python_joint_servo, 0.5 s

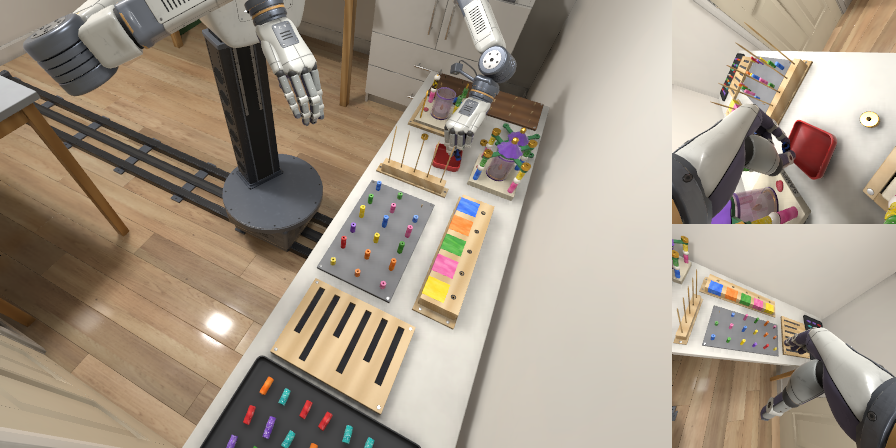R joints 91 46 -69 123 -114 97 -110, 504 -149 1088, 0 0 -100, 100 0 0, 96, tips 15 -12 123, 21 106 124, 4 106 125, -13 107 122, -28 104 102. L joints 87 44 -110 68 135 -48 -90, 645 244 852, 22 1 -97, -4 100 0, 3, tips 16 -33 124, 16 -58 126, 7 -44 67, -10 -42 59, -22 -40 54. Torso joints 675. Base. Camera 1014 -471 1517, -44 38 -81, 61 79 4
right.servo_j([1.581, 0.808, -1.212, 2.141, -1.996, 1.692, -1.913])
right.gripper.move(0.096)
right.move_thumb(0.015, -0.012, 0.123)
right.move_index(0.021, 0.106, 0.124)
right.move_middle(0.004, 0.106, 0.125)
right.move_ring(-0.013, 0.107, 0.122)
right.move_little(-0.028, 0.104, 0.102)
left.servo_j([1.524, 0.766, -1.914, 1.186, 2.357, -0.839, -1.563])
left.gripper.move(0.003)
left.move_thumb(0.016, -0.033, 0.124)
left.move_index(0.016, -0.058, 0.126)
left.move_middle(0.007, -0.044, 0.067)
left.move_ring(-0.010, -0.042, 0.059)
left.move_little(-0.022, -0.040, 0.054)
torso.move(0.675)
base.move(0.000, 0.000, 0.000)

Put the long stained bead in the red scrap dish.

left.servo_j([1.472, 0.792, -1.900, 1.233, 2.327, -0.751, -1.592])
left.gripper.move(0.000)
left.move_thumb(0.016, -0.038, 0.123)
left.move_index(0.017, -0.053, 0.124)
left.move_ring(-0.010, -0.041, 0.060)
left.move_little(-0.021, -0.040, 0.054)
